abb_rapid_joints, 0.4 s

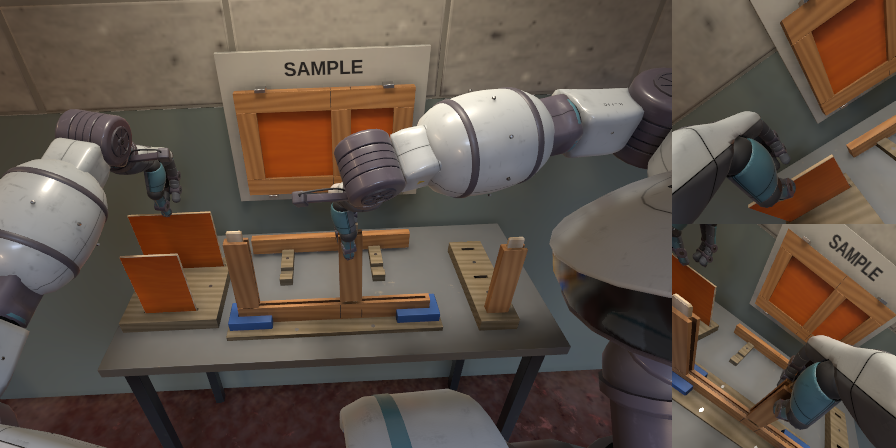R joints 141 12 -91 113 -113 93 -81, 630 185 207, 1 -2 -100, 100 3 1, 15, tips 22 39 153, 29 75 154, 6 74 155. L joints 95 72 -38 93 73 -71 12, 802 552 220, 9 -1 -100, -99 5 -9, 25, tips 21 -35 153, 30 -81 155, 6 -81 154. Torso joints 270. Base. Camera 16 248 705, 81 -6 -59, -9 -100 -3
T_ROB_R: MoveAbsJ [140.8,11.8,-91.5,113.4,-113.2,93.5,-80.7], vmax, fine, tool0;
T_ROB_R: g_MoveTo 14.8;
T_ROB_R: Set_thumb [21.9,39.3,153.1];
T_ROB_R: Set_index [29.4,75.2,154.0];
T_ROB_R: Set_middle [6.2,73.8,155.0];
T_ROB_L: MoveAbsJ [95.1,71.6,-38.0,93.3,72.6,-70.8,12.4], vmax, fine, tool0;
T_ROB_L: g_MoveTo 25.0;
T_ROB_L: Set_thumb [21.1,-35.3,153.4];
T_ROB_L: Set_index [29.7,-80.6,154.6];
T_ROB_L: Set_middle [5.9,-80.9,154.3];
Set_torso [269.5];
Set_base [0.0,0.0,0.0];

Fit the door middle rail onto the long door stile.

T_ROB_R: MoveAbsJ [140.4,11.7,-92.1,113.9,-114.2,93.2,-79.9], vmax, fine, tool0;
T_ROB_R: g_MoveTo 16.2;
T_ROB_R: Set_thumb [21.9,38.2,153.1];
T_ROB_R: Set_index [29.4,76.3,153.9];
T_ROB_R: Set_middle [6.2,74.7,154.9];
T_ROB_L: MoveAbsJ [95.1,71.6,-38.1,93.3,72.6,-70.8,12.4], vmax, fine, tool0;
T_ROB_L: g_MoveTo 25.3;
T_ROB_L: Set_thumb [21.0,-35.0,153.5];
T_ROB_L: Set_index [29.6,-80.3,154.6];
T_ROB_L: Set_middle [5.9,-81.4,154.4];
Set_base [0.1,-0.1,0.0];
